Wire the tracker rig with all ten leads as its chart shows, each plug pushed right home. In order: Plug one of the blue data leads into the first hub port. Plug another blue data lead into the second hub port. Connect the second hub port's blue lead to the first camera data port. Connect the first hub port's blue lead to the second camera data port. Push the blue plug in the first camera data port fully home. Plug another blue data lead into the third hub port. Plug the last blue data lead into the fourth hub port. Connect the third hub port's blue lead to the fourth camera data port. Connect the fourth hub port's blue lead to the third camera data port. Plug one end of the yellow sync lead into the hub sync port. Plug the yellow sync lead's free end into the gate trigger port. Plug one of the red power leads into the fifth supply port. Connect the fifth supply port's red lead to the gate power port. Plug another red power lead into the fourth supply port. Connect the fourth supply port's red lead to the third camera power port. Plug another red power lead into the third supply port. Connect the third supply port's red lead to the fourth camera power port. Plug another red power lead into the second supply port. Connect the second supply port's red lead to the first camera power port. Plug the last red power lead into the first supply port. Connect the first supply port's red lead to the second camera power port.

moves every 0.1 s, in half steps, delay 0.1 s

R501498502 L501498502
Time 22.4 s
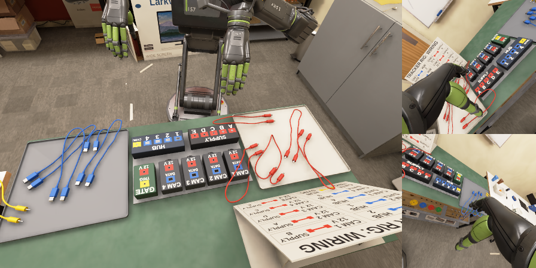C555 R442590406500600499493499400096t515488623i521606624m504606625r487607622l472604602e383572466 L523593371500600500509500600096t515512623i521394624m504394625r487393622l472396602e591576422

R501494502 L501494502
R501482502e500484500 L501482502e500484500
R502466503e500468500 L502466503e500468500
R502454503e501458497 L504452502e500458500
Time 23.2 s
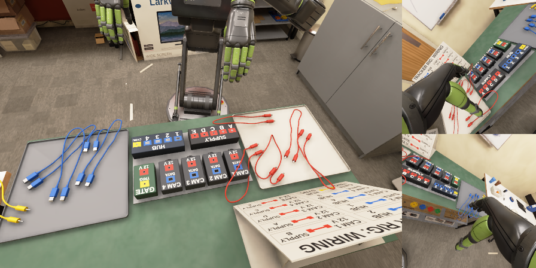C555 R442576406500600499493499400096t515488623i521606624m504606625r487607622l472604602e383561466 L523580371500600500509500600096t515512623i521394624m504394625r487393622l472396602e590565422

R502458503e500460500 L502458503e500462500
R502462503e500464500 L502462503e500464500
R501462502e502466499 L501464502e498464501
R501460502e500462500 L501462502e500462500
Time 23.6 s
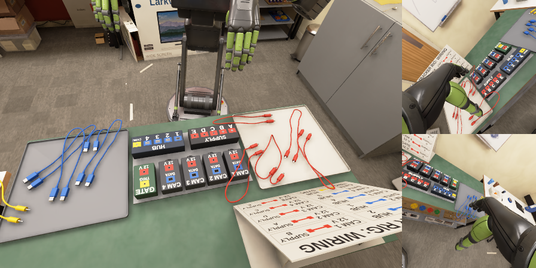C555 R442567406500600499493499400096t515488623i521606624m504606625r487607622l472604602e383550466 L523570371500600500508500600096t515512623i521394624m504394625r487393622l472396602e590554422

R503466501e498464501 L501468502e501466502
R502480503e500476500 L502480503e500476500
Re500494500
hold
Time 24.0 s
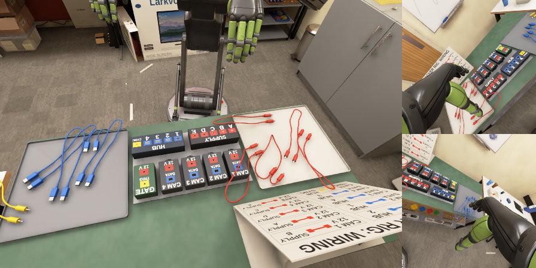C555 R442562406500600499493499400096t515488623i521606624m504606625r487607622l472604602e383545466 L523566371500600500509500600096t515512623i521394624m504394625r487393622l472396602e591548422

R501496502
hold
hold
R504498502
R507500503501500497500
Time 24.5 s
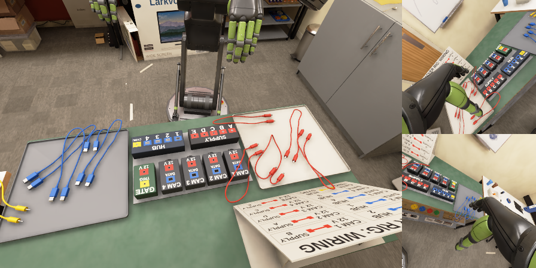C555 R442562406500600499493499400096t515488623i521606624m504606625r487607622l472604602e383545466 L523566371500600500509500600096t515512623i521394624m504394625r487393622l472396602e591548422

R513504506503500489500
R522508510506502482500e494504506
R530510514510502475500e495502508
R539510518512504467500e495504510
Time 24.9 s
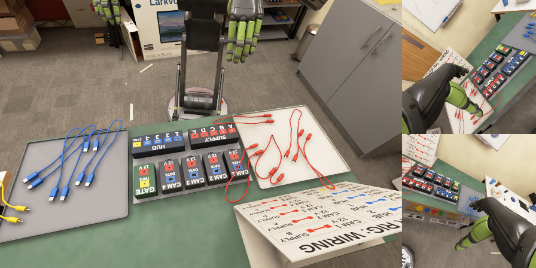C555 R445564407508600502492502400096t515488623i521606624m504606625r487607622l472604602e382546467 L523566371500600500509500600096t515512623i521394624m504394625r487393622l472396602e591548422

R547510523517506459500e492508514 L503498501
R555506527520510452500e492512514
R558500530525514445500e489510521
R562492532531516436500
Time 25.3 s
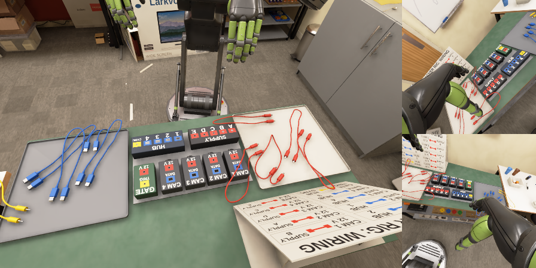C555 R456566412537592513491517402096t515488623i521606624m504606625r487607622l472604602e381547470 L523566371500600500509500600096t515512623i521394624m504394625r487393622l472396602e591548422

R562478532537520430500
R558466530545526428500e490514525
R552452524551530423500e491506527
R544438515558534419500
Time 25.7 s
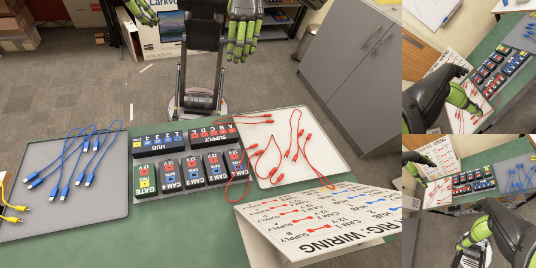C555 R471561419579556525493549413096t515488623i521606624m504606625r487607622l472604602e379550475 L523566371500600500509500600096t515512623i521394624m504394625r487393622l472396602e591548422

R530430503568540416500
R510424486573542413500
R490424469579544411500
R469430453586546411500
